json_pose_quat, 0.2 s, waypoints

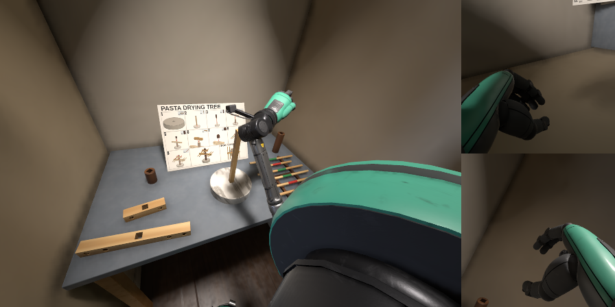R 373 -589 342, 22 -85 -48, -7 -50 86, 55, tips 15 12 125, 23 81 125, 7 82 126, -10 40 66, -21 40 59. L 521 17 673, 49 59 -64, -68 72 15, 20, tips 15 -30 125, 21 -64 125, 4 -64 125, -12 -65 122, -28 -67 109. Base. Head -45 31. Camera 127 -64 531, 52 -61 -60, -70 -70 10
{"right": {"position": [0.373, -0.589, 0.342], "rotation": [0.497, 0.860, 0.022, 0.112], "gripper": 0.055, "thumb": [0.015, 0.012, 0.125], "index": [0.023, 0.081, 0.125], "middle": [0.007, 0.082, 0.126], "ring": [-0.010, 0.040, 0.066], "little": [-0.021, 0.040, 0.059]}, "left": {"position": [0.521, 0.017, 0.673], "rotation": [0.362, -0.305, 0.853, 0.218], "gripper": 0.020, "thumb": [0.015, -0.030, 0.125], "index": [0.021, -0.064, 0.125], "middle": [0.004, -0.064, 0.125], "ring": [-0.012, -0.065, 0.122], "little": [-0.028, -0.067, 0.109]}, "base": [0.000, 0.000, 0.000], "head": [-0.792, 0.545]}

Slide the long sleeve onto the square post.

{"right": {"position": [0.362, -0.636, 0.311], "rotation": [0.462, 0.866, 0.007, 0.191], "index": [0.023, 0.082, 0.125], "ring": [-0.010, 0.040, 0.065]}, "left": {"thumb": [0.015, -0.029, 0.125], "index": [0.021, -0.065, 0.126], "little": [-0.027, -0.068, 0.109]}}
